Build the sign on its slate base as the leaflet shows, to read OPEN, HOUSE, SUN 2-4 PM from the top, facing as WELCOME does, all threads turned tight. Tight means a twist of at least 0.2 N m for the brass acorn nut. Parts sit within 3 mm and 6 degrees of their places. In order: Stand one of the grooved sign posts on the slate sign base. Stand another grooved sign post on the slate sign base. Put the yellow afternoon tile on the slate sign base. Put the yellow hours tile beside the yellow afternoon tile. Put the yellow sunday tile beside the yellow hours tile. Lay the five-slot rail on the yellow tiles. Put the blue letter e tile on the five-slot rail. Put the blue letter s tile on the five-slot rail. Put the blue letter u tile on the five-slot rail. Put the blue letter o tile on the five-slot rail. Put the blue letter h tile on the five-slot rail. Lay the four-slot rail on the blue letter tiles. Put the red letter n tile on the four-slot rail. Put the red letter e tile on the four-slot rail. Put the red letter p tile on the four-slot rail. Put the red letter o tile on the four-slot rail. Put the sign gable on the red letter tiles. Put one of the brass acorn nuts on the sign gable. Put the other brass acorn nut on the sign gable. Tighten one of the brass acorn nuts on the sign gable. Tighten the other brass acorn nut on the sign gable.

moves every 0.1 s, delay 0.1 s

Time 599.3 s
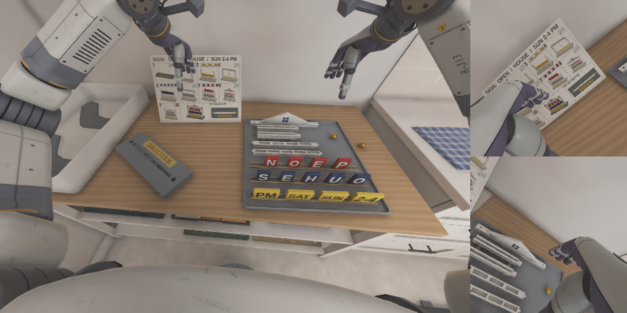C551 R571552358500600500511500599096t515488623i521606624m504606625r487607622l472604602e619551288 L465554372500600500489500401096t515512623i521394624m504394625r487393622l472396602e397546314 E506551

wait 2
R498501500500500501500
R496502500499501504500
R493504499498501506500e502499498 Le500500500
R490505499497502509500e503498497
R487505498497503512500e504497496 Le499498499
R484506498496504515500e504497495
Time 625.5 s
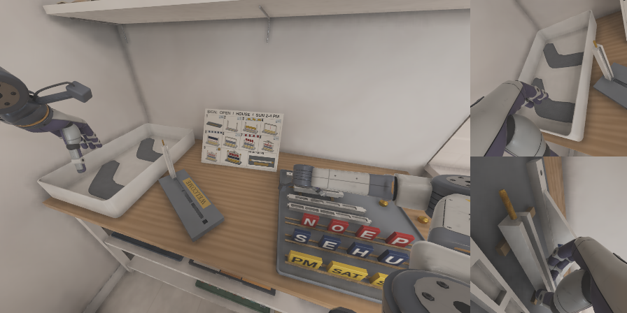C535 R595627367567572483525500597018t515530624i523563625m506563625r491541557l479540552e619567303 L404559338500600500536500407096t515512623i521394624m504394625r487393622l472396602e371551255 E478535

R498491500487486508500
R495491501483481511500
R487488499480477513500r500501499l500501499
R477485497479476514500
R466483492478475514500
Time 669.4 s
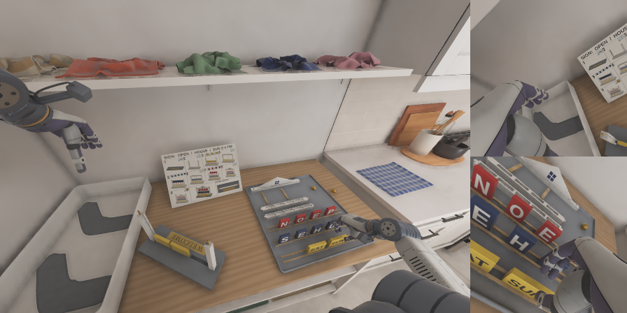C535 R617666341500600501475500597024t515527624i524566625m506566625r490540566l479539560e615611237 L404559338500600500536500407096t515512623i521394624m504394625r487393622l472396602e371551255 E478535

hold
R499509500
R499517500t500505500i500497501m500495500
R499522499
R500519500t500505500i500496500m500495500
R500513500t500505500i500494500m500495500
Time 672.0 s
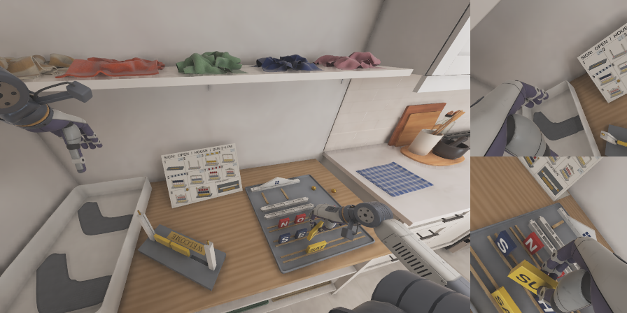C535 R581651340500600500435500576008t515535624i524557626m506557625r490541557l478541552e620606245 L404559338500600500536500407096t515512623i521394624m504394625r487393622l472396602e371551255 E478535

R430501504500465500500
R430502504500465501500r500502499e492501561
R429503503500465501500e480510562
R430504503500464501500e467520560
R430505503500464501500e456525558
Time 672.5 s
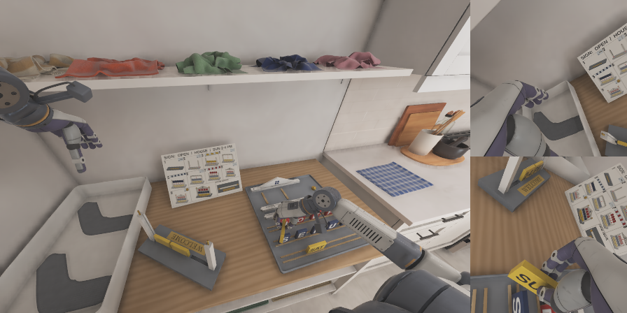C535 R547652341501600500404501529007t515535624i524557626m506557625r490543556l478541551e619605272 L404559338500600500536500407096t515512623i521394624m504394625r487393622l472396602e371551255 E478535

R429505502500463501500e445528555
R429506501500463501500
R429506499500463500500
R429507497500464500500
R430508495500464500500
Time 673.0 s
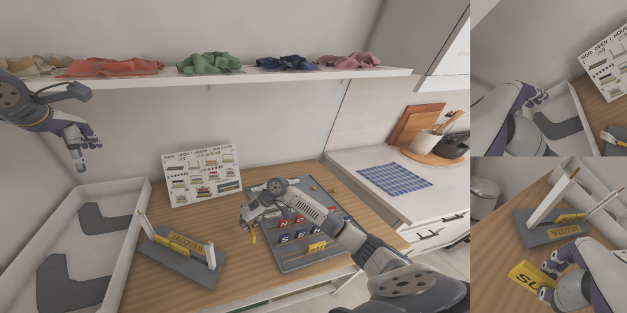C535 R513655342500600500406500467007t515535624i524557626m506557625r490543556l478541551e593617299 L404559338500600500536500407096t515512623i521394624m504394625r487393622l472396602e371551255 E478535

R431510492500464501500
R432510488500465501500
R434512480500467500500
R438513472500470500500
R449515465500477500500
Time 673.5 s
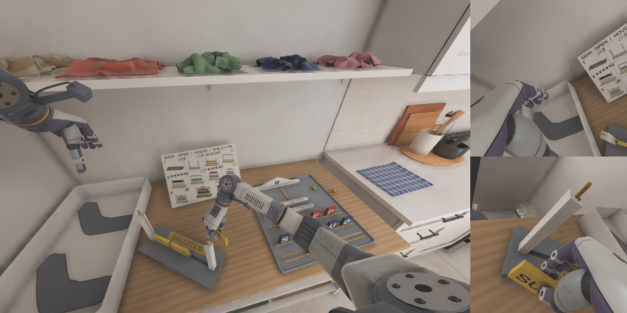C535 R476660336501600500445500417008t515535624i524557626m506557625r490543556l478541551e550618315 L404559338500600500536500407096t515512623i521394624m504394625r487393622l472396602e371551255 E478535

R462515462501484501500e467501496
R478515468501492500500e486501497
R490514481500497501500
R498511493
hold
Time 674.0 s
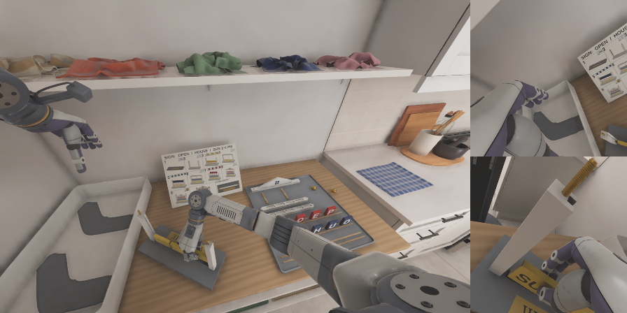C535 R462667323500600500462500407008t515535624i524557626m506557625r490543556l478541551e541618314 L404559338500600500536500407096t515512623i521394624m504394625r487393622l472396602e371551255 E478535

R500501500500500500500
hold
hold
R500501500499500501500
R500502500499500502500
